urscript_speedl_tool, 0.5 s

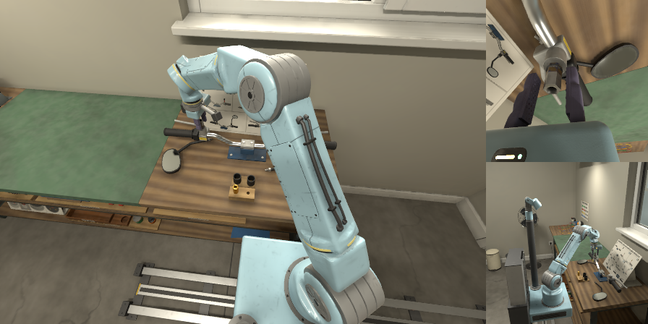R -159 496 518, 0 100 0, -32 0 -95, 35. Base. Camera 647, 0 81 58, 100 0 0

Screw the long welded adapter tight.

speedl(in_tool([0.025, -0.018, 0.000, 0.00, 0.00, -2.02]), a=5)
rq_move(132)
set_base([0.000, 0.000, 0.000])
